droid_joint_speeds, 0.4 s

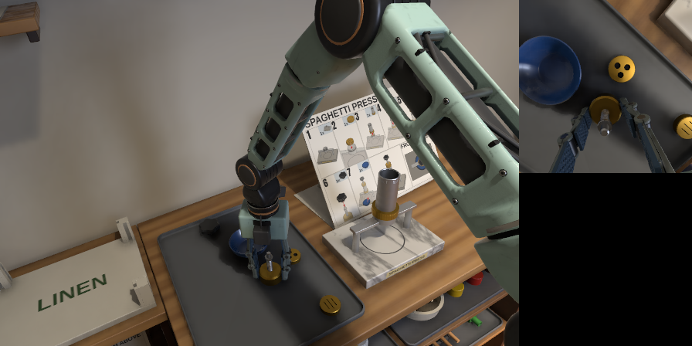R joints 2 50 11 100 -17 31 -124, 533 56 31, 2 0 -100, -59 -81 -1, 53. Torso joints 412. Base. Camera 1 288 679, 76 -33 -55, -46 -88 -10

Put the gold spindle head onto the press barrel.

[0.07, -0.30, 0.07, 0.07, 0.08, 0.23, 0.05, 0.68, 0.000, 0.000, 0.000, 0.000]
